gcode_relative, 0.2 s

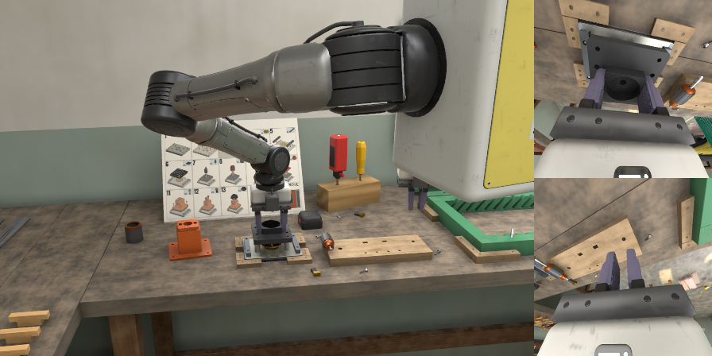R 389 -129 119, 0 0 -100, -48 -88 0, 15. L 493 216 74, 1 0 -100, -22 -98 0, 50. Base. Camera -525 550 564, 90 -29 -32, -31 -95 -2

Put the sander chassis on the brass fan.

T2 G91 G1 X-0.1 Y-0.3 Z-4.5 A0.0 B0.0 C0.0 S40.7
